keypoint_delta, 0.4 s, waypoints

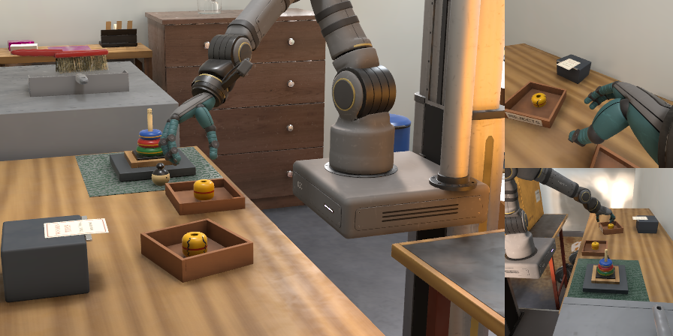R -98 331 1250, 20 84 -50, -93 0 -37, 52, tips 13 8 105, 20 72 105, 5 72 105. Base. Camera 449, 0 27 96, 100 0 0

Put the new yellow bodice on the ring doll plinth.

R485546629514501525516501500t500500500i500500500m500500500 B500500500
